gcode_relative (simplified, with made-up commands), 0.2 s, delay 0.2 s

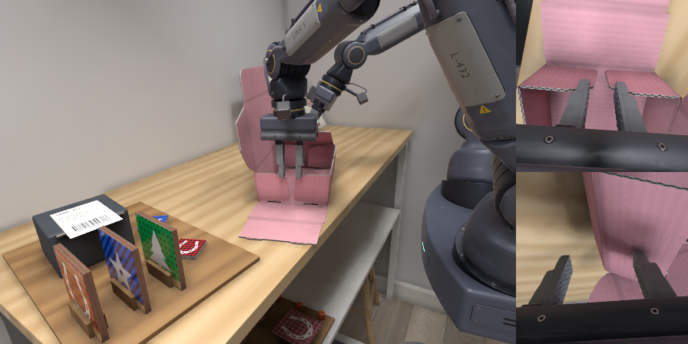R 482 -147 116, 47 23 -85, -15 97 19, 64. L 445 92 79, 1 0 -100, 99 15 1, 25. Base. Camera 227 693 303, 42 -85 -33, -91 -42 -6

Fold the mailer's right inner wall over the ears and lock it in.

T1 G91 G1 X-0.9 Y5.7 Z-14.2 A-3.9 B-0.8 C0.5 S63.9
T2 G91 G1 X0.0 Y0.0 Z0.0 A0.0 B0.0 C0.0 S26.8
